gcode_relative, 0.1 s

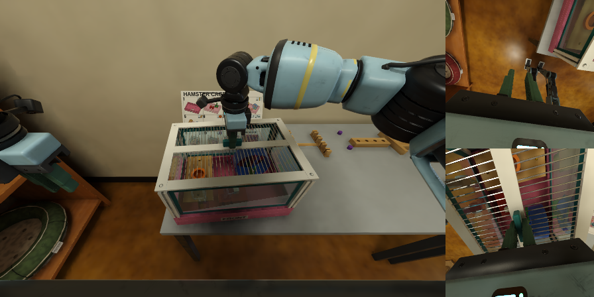R 525 -29 1030, -1 0 -100, 100 9 -1, 12. L 339 329 1083, 0 0 -100, 0 -100 0, 24. Base. Head 0 45. Camera 178 0 1351, 71 0 -71, 0 -100 0

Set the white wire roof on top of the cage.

T1 G91 G1 X0.6 Y0.0 Z-2.7 A0.0 B0.0 C0.0 S0.9
